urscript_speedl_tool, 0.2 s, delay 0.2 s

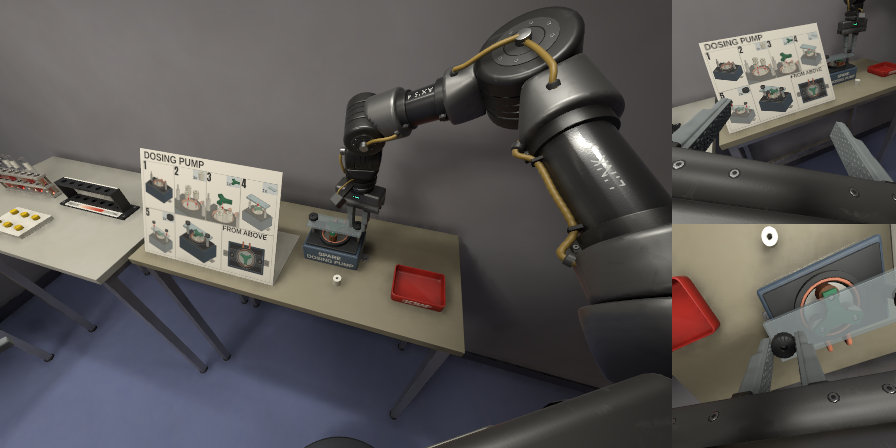R 57 477 492, 1 100 0, -89 0 45, 25. L -549 384 190, 59 15 79, 73 34 -60, 110. Head -14 44. Camera 1468, 0 70 72, 100 0 0

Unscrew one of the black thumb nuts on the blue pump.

speedl(in_tool([0.001, 0.003, 0.000, 0.00, 0.00, 0.00]), a=5) # right
rq_move(163) # right
speedl(in_tool([0.000, 0.000, 0.000, 0.00, 0.00, 0.00]), a=5) # left
rq_move(0) # left
set_head([0.00, 0.00])
